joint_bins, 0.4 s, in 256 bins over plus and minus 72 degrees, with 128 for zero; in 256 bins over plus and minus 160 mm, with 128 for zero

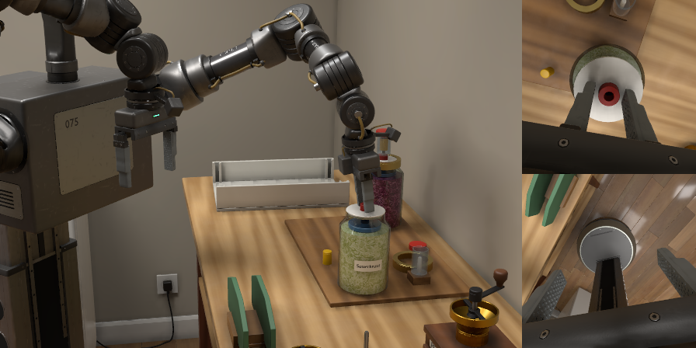R joints 153 15 -119 124 -46 45 -159, 371 -110 347, 0 0 -100, 0 -100 0, 110. L joints 121 27 -128 87 -71 20 11, 604 308 206, 10 10 -99, 71 -71 0, 33. Torso joints 751. Base. Camera 1270 -1118 764, -52 80 -30, 84 55 0

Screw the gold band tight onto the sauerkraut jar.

128 128 128 128 128 128 128 255 131 128 129 127 126 131 127 176 128 128 128 128
